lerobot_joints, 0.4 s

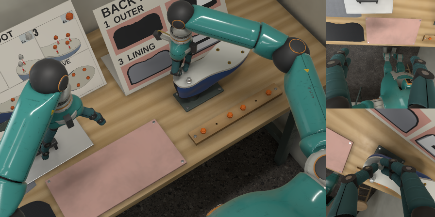R joints 111 52 -63 73 91 -101 102, 607 -163 152, 0 1 -100, 57 -82 0, 3, tips 0 -13 145, 12 7 146, -12 8 146. L joints 138 74 -69 93 -61 116 -32, 455 224 357, 0 0 -100, 0 -100 0, 126, tips 0 75 145, 12 -74 147, -12 -74 147. Torso joints 392. Base. Camera -151 303 1386, 46 -24 -85, -52 -86 -4
{"right_j1.pos": 111.2, "right_j2.pos": 51.8, "right_j3.pos": -63.3, "right_j4.pos": 73.0, "right_j5.pos": 91.3, "right_j6.pos": -101.3, "right_j7.pos": 101.5, "right_grip.pos": 2, "right_thumb_x.pos": 0.0, "right_thumb_y.pos": -12.9, "right_thumb_z.pos": 145.2, "right_index_x.pos": 11.5, "right_index_y.pos": 6.6, "right_index_z.pos": 146.4, "right_middle_x.pos": -11.5, "right_middle_y.pos": 8.0, "right_middle_z.pos": 146.3, "left_j1.pos": 137.5, "left_j2.pos": 74.2, "left_j3.pos": -69.2, "left_j4.pos": 92.8, "left_j5.pos": -61.2, "left_j6.pos": 115.7, "left_j7.pos": -32.4, "left_grip.pos": 100, "left_thumb_x.pos": 0.0, "left_thumb_y.pos": 75.1, "left_thumb_z.pos": 145.4, "left_index_x.pos": 11.5, "left_index_y.pos": -74.1, "left_index_z.pos": 146.5, "left_middle_x.pos": -11.5, "left_middle_y.pos": -74.1, "left_middle_z.pos": 146.5, "t1.pos": 391.9, "forward.pos": 0.0, "left.pos": 0.0, "turn_left.pos": 0.0}

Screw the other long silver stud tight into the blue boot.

{"right_j1.pos": 111.0, "right_j2.pos": 51.7, "right_j3.pos": -63.0, "right_j4.pos": 73.1, "right_j5.pos": 90.9, "right_j6.pos": -101.9, "right_j7.pos": 117.2, "right_grip.pos": 0, "right_thumb_x.pos": 0.0, "right_thumb_y.pos": -8.2, "right_thumb_z.pos": 143.5, "right_index_x.pos": 11.5, "right_index_y.pos": 2.7, "right_index_z.pos": 144.7, "right_middle_x.pos": -11.5, "right_middle_y.pos": 3.7, "right_middle_z.pos": 144.6, "left_j1.pos": 137.6, "left_j2.pos": 74.2, "left_j3.pos": -69.2, "left_j4.pos": 92.8, "left_j5.pos": -61.2, "left_j6.pos": 115.7, "left_j7.pos": -32.3, "left_grip.pos": 100, "left_thumb_x.pos": 0.0, "left_thumb_y.pos": 75.1, "left_thumb_z.pos": 145.4, "left_index_x.pos": 11.5, "left_index_y.pos": -74.1, "left_index_z.pos": 146.5, "left_middle_x.pos": -11.5, "left_middle_y.pos": -74.1, "left_middle_z.pos": 146.5, "t1.pos": 391.9, "forward.pos": 0.0, "left.pos": 0.0, "turn_left.pos": 0.0}
